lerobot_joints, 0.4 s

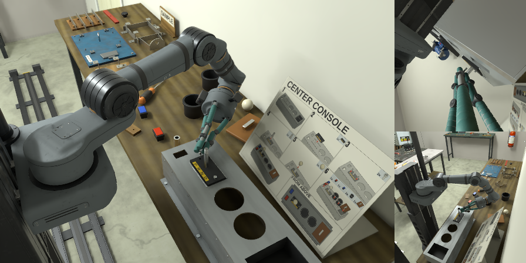R joints -23 5 79 67 -80 141 -155, 416 2 145, -73 -65 -20, 19 8 -98, 11. Torso joints 839. Base. Camera 76 -640 831, 35 67 -65, 89 -46 -1
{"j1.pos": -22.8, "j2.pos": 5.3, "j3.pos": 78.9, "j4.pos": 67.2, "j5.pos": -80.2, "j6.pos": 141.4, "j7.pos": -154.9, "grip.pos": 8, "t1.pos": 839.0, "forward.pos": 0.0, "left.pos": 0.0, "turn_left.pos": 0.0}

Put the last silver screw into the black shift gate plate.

{"j1.pos": -22.5, "j2.pos": 5.2, "j3.pos": 79.7, "j4.pos": 66.2, "j5.pos": -80.5, "j6.pos": 141.9, "j7.pos": -155.9, "grip.pos": 6, "t1.pos": 839.0, "forward.pos": 0.0, "left.pos": 0.0, "turn_left.pos": 0.0}
